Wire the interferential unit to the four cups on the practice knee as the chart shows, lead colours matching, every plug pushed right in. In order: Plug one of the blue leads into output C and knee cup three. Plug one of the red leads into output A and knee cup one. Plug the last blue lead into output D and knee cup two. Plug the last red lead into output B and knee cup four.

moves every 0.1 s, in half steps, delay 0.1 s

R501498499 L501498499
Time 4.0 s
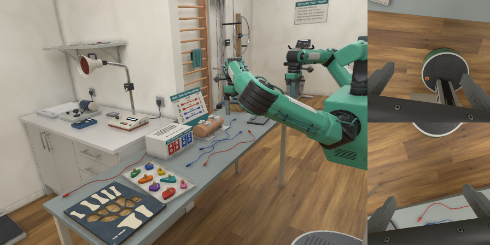C520 R648602607500600499430500429110e725560657 L552598544501600500569499572110e553557452

R501494499 L503494500
R503484500e499488501 L503484500e498486504
R504470499e499472501 L504470499e500470503
R504458499e499460501 L503456497e500458503
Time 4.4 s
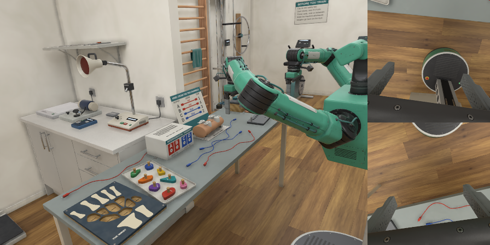C520 R648600607500600499430500429110e725559656 L552596544501600500569499572110e553556452

R503448497e497456500 L503446497e500454506
R501446499e497454500 L501446499e500454506
R501450499e497456500 L503450500e500456506
R501458499e499460501 L503458500e498458504
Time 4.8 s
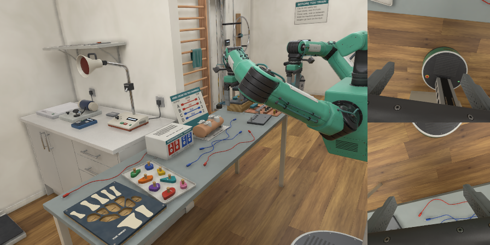C520 R648590607500600499430500429110e725550656 L552585544501600500569499572110e553547452

R503458500e499460501 L501456499e498458504
R503458500e499460501 L501456499e498458504
R501458499e499460501 L501458499e498458504
R501460499e499460501 L504460499e498458504
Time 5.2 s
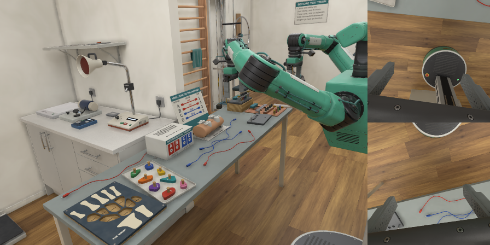C520 R648581607500600499430500429110e725541656 L552576544501600500569499572110e553538452

R501456499e499460501 L504456499e498458504
R504456499e499460501 L503456500e498458504
R504464499e499462501 L501462499e497460503
R503476500e498468504 L501474499e497466503
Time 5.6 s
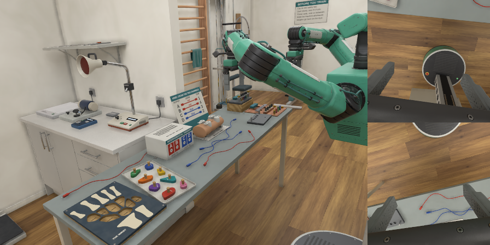C520 R648572607500600499430500429110e725532656 L552568544501600500569499572110e553529452

R501490499
hold
hold
hold
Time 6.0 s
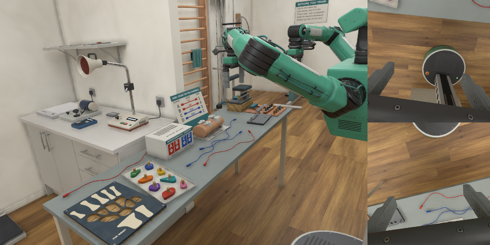C520 R648570607500600499430500429110e725528657 L552566544501600500569499572110e553525452

hold
L504496499 B501500500
B507500502
B517499504
B528498507
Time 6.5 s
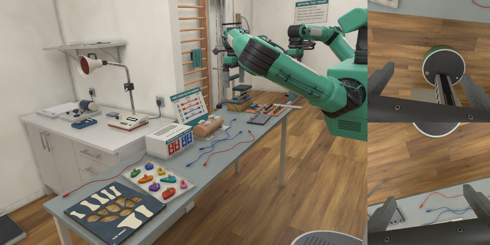C520 R648570607500600499430500428110e724528657 L552565544501600500569499572110e552525453

B538498509
B546498511
B551498512
B553498513
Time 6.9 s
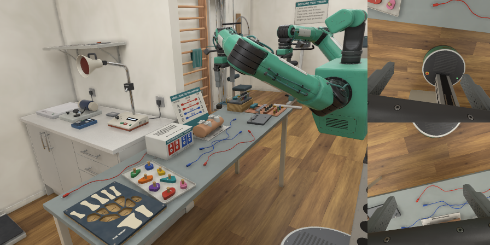C520 R634570617500600499432500427110e710528669 L540566552501600500568499574110e544525460

B553498513
B550498513
B546498512
B539499509
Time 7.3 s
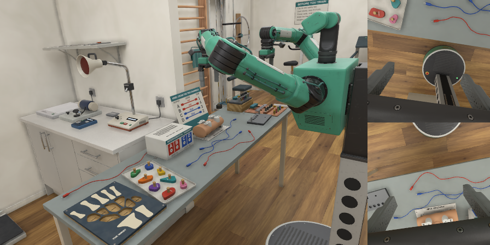C520 R615570631500600499435500424110e689528685 L523566562501600500565499576110e530525470

B529499507
L506496495 B518499504
hold
hold
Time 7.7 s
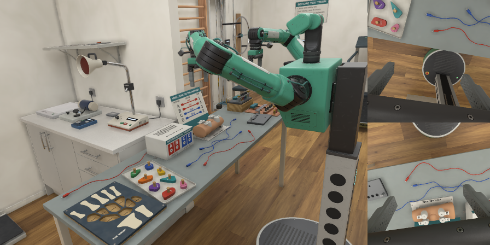C520 R603570639501600499437500423110e676527695 L512566568501600500563499578110e522525476

hold
hold
hold
hold
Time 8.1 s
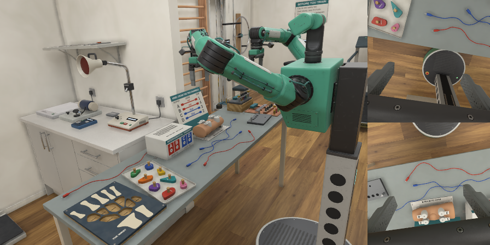C520 R604570638500600500437500423110e676527695 L514565567501600500563499578110e522525476

hold
hold
R506500501500500500460 L506500498500500500460
R501514517500506500460 L505514509501498502460
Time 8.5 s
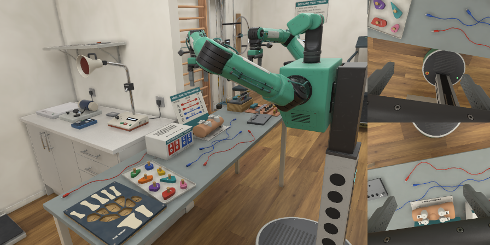C520 R603570639500600499437500423110e676528695 L513566568501600500563499578110e522525476

R497530538503512500460 L502532522501494504460
R496548564506522501460 L503552536501488507460
R496562582506532501460 L505566545502484509473
R496568589507536499500e529538518 L505572549503480510500e487496545
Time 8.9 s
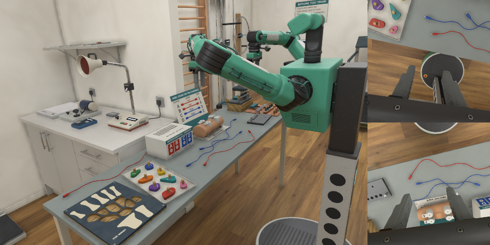C520 R602576646501600501430501429047e678532697 L513572572498600500559501580034e521525479

R495568588508536501500e525534513 L505572549501480512500e489492551
R495568585508536501500e523534513 L504572548503480513500e489496557
R497568586508536501500 L506572546504480512500e487500558
R495568588508536501500 L503572546503480510500e486502564
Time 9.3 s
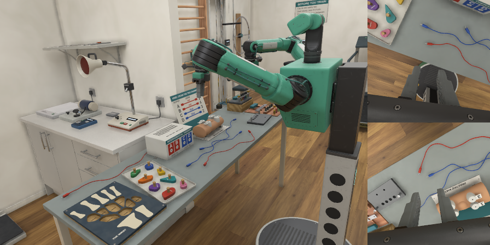C520 R601591665502600506414504450028e684540700 L514588582490599500547504588028e518524490

R495568588508536501500 L503572546503480510500e489504570
R495568588510538500500 L504574548504480512500e489506574
R494566586510538500500 L504572548504480512500e490508579
R494566586508536501500 L504572545503482510500e489518580
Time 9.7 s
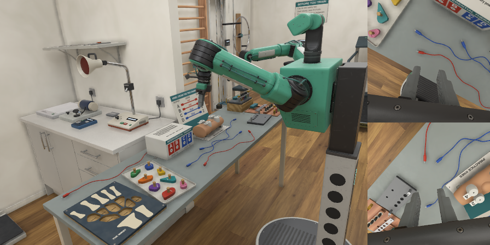C520 R600606684504599511403507475028e687547702 L514604593482598500532506594028e516525503

R494568586508536501500 L503572546503482510500e481542576
R495568585508536501500 L503572546504480512500e484548576
R493566585508536501500 L503572546504480512500
R493566585508536501500 L505572545501480512500
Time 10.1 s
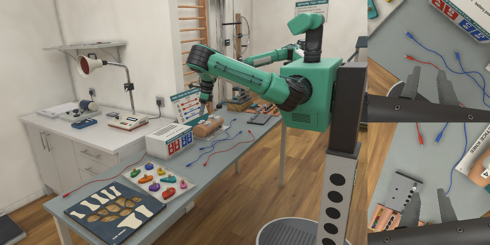C520 R599621702508599514400508502028e686552704 L514620603474597498518507598028e513531519

R493566585508536501500 L505572545501480512500
R495566585508536501500 L505572545504480512500
R494566586508538501500 L503572546504480512500e499564574
R491566583508536501500 L505570545503480510500e501572573
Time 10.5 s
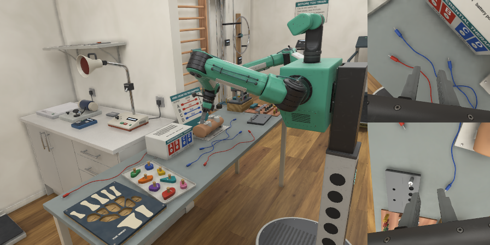C520 R598636721513598517405507529028e681559705 L515635613466594495503506600028e513538537

R491566583510536500500 L503572543503480510500e509564574
R491566583511536501500 L503572543504480512500e519558576
R493566582510536503500 L504574540504482512500e522562574
R493570579508536501500 L504574538503482510500e518578562
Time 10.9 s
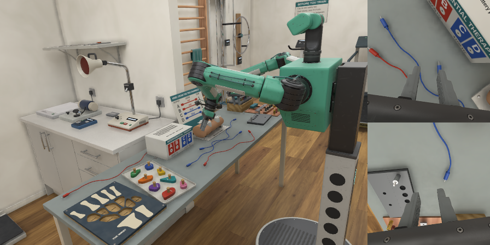C520 R596651739518597519416505554028e671566705 L515651623460591491487504599028e515552552

R493572572508536501500 L501574534503480510500e518590555
R492572555508532501500 L500572523503482510500e518580542
R493564536507526502500 L501560514502486509500
R497548515504518502500 L502542506502492506500
